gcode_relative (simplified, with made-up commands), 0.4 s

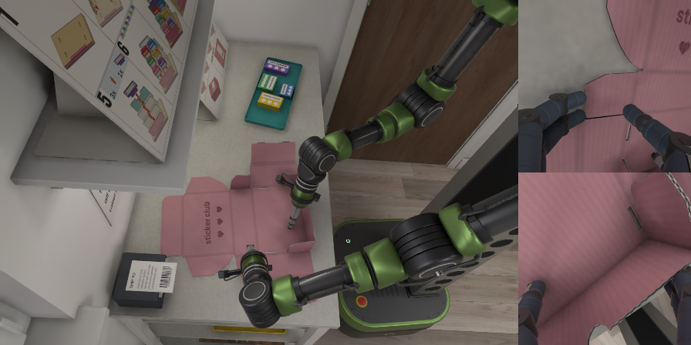R 477 -25 836, -12 -23 -97, -48 -84 26, 126, tips 0 -76 145, 12 74 147, -12 74 146. L 641 170 833, 0 -31 -95, 2 -95 31, 40, tips 0 29 146, 12 -28 146, -12 -28 147. Base. Camera 711 508 1823, -10 -55 -83, -99 8 7

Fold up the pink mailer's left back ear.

T1 G91 G1 X0.0 Y0.0 Z0.0 A0.0 B0.0 C0.0 S117.0
T1 M100 (thumb) 0.0 1.1 -0.3
T2 G91 G1 X0.5 Y-8.4 Z-4.2
